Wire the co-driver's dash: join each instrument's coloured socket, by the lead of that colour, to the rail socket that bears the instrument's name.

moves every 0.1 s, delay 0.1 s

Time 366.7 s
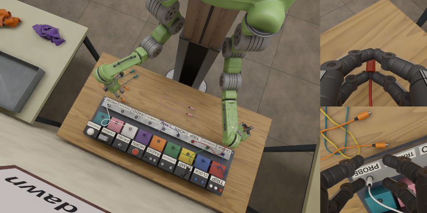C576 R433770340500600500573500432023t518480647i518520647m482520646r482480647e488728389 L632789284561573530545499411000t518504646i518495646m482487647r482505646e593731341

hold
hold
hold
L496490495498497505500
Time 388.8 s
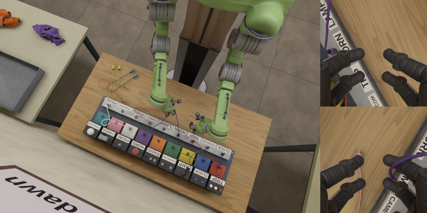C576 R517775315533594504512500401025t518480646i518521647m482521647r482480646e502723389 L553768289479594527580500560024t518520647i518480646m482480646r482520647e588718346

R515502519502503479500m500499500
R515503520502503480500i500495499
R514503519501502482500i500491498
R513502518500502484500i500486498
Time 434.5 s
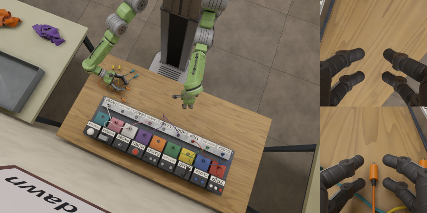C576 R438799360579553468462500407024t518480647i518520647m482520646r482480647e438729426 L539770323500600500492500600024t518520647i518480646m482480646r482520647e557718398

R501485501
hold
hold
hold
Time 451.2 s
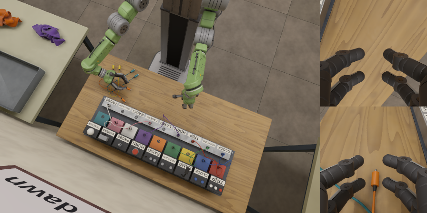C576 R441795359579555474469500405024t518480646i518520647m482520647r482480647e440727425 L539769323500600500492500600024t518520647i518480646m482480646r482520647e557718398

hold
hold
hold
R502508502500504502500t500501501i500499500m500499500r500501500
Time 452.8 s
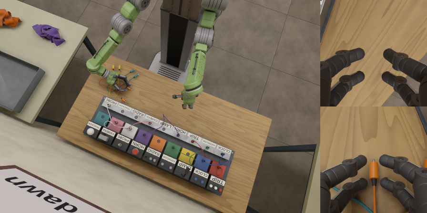C576 R442804359573560468460500408016t518484647i518516646m482517647r482483647e444732429 L539770323500600500492500600024t518520647i518480646m482480646r482520647e557718398

R502500500500499500500m500499500
R503501500r500501500
R502502500
R502503501
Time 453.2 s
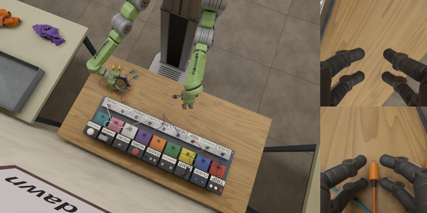C576 R442804359573560469460500408016t518484647i518516646m482516647r482483647e444732429 L539770323500600500492500600024t518520647i518480646m482480646r482520647e557718398

hold
Rr500501500
Rt500502500i500500501m500498500r500502500
Rt500505500i500496501m500495500r500505500
Rt500505500
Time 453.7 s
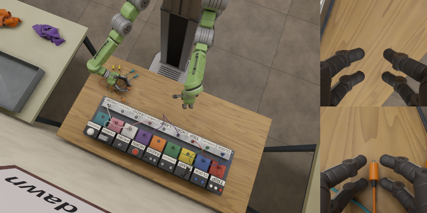C576 R442804359573560468460500408016t518484647i518516646m482516647r482483647e444732428 L539769323500600500492500600024t518520647i518480646m482480646r482520647e557718398

Rt500505500i500494500m500494500r500506500
Rt500505500i500494500m500494500r500506500
Rt500505500i500494500m500494500r500507500
Rt500505500i500494499m500494499r500507499
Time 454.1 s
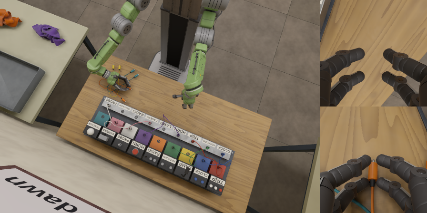C576 R442804359573561469460500408004t518491647i518511647m482511647r482485648e444732428 L539769323500600500492500600024t518520647i518480646m482480646r482520647e557718398

R501502500r500508499
Rt500505497i500492496m500492496r500511495
Rt500503498i500494497m500494497r500509496
hold
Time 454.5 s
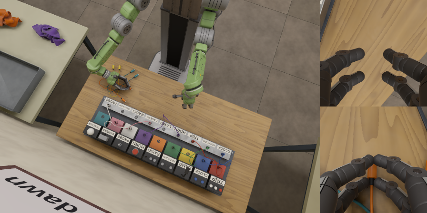C576 R442804359573561469460501408000t518494647i518507647m482507647r482487648e444732428 L539769323500600500492500600024t518520647i518480646m482480646r482520647e557718398

Rt500510495i500484492m500484492r500520492
Rt500520489i500471482m500471482r500533482
Rt500526483i500463473m500463473r500542473
Ri500464474
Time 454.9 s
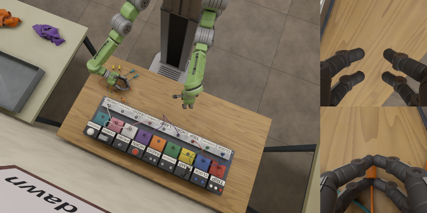C576 R442804359573560469460501408000t518495646i518505646m482506646r482488647e444732428 L539770323500600500492500600024t518520647i518480646m482480646r482520647e557718398

R501496501i500464474
R501488500
R501481500501500504500e511500508
R502478500503500510500e516498510 Le500501500
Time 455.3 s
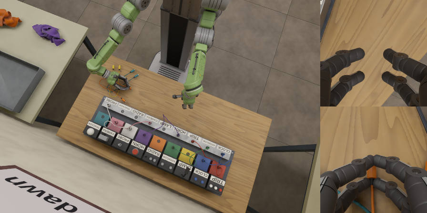C576 R442803359573561469460501408000t518496645i518505646m482506646r482488647e445731429 L539770323500600500492500600024t518520647i518480646m482480646r482520647e557718398

R505477500506500514500
R505477499507500516500
R505478499507500516500
R503478499506500515500
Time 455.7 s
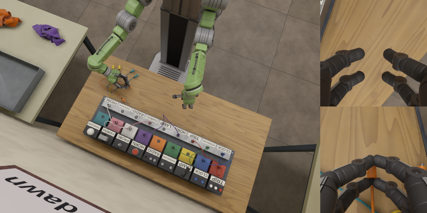C576 R443794359561575474460500408000t518496645i518505646m482506646r482488647e452730434 L539769323500600500492500600024t518520647i518480646m482480646r482520647e557718398

R502484500504500510500
hold
hold
hold
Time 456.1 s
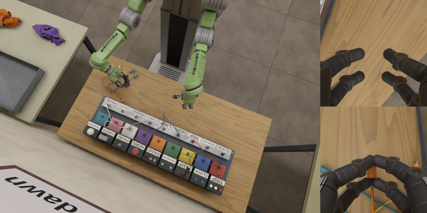C576 R444788359549584478460500408000t518496645i518505646m482506646r482488647e457727435 L539770323500600500492500600024t518520647i518480646m482480646r482520647e557718398

hold
hold
R499485497500504499500
R497469493500509499500
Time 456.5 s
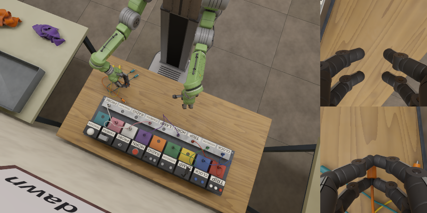C576 R444788359549584478460500408000t518496645i518505646m482506646r482488647e457727435 L539770323500600500492500600024t518520647i518480646m482480646r482520647e557718398

R495457490499513499500
R494452489499514498500
R493448488499515498500
R493447488499516498500
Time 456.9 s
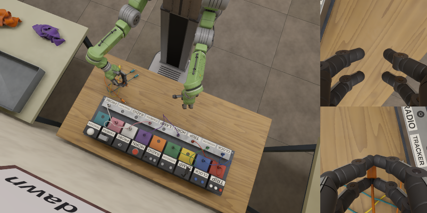C576 R442773354547583470446500416000t518496645i518505646m482506646r482488647e457722436 L539770323500600500492500600024t518520647i518480646m482480646r482520647e557718398

R494447488499516499500e499490498
R494447488499516499500e497498495 Le500501499
R494446489499515499500e496499493 Le500499499
R495446490499515498500
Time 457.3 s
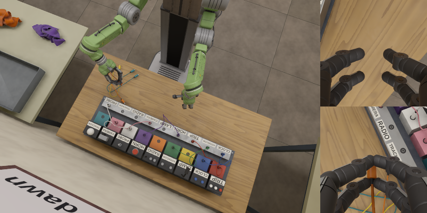C576 R439751349540582459428500431000t518496645i518505646m482506646r482488647e457718436 L539770323500600500492500600024t518520647i518480646m482480646r482520647e557719398

R496447491499515498500
R496446492498515499500
R496445493499514500500
R497446494499514500500
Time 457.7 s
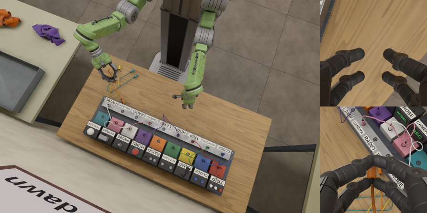C576 R436729344531581450415500448000t518496645i518505646m482506646r482488647e456712434 L539770323500600500492500600024t518520647i518480646m482480646r482520647e557718398

R497446494499514499500
R496447495499513499500
R497449495499512500500
R498453496499512500500
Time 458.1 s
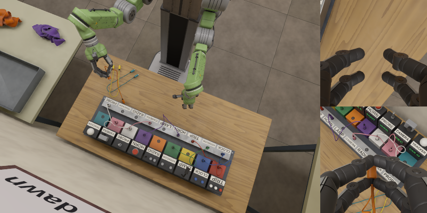C576 R434707341521580443406501465000t518496645i518505646m482506646r482488647e453705428 L539770323500600500492500600024t518520647i518480646m482480646r482520647e557718398

R498459497499511500500
R498464498500509500500
R499470499500507500500
R500477499499505500500
